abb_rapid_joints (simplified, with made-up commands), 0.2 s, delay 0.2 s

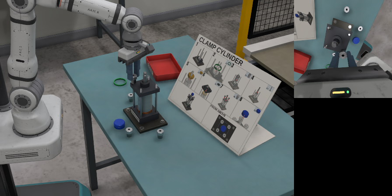R joints 10 3 106 0 72 39, 472 -75 193, 0 0 -100, -76 -65 0, 25. Torso joints 390. Camera 336 -1386 1027, 12 81 -58, 99 -14 0
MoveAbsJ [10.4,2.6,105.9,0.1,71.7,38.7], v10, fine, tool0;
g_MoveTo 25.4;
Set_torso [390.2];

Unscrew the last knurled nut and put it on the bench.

MoveAbsJ [10.3,2.6,105.8,-0.1,71.8,-18.1], v10, fine, tool0;
g_MoveTo 15.7;
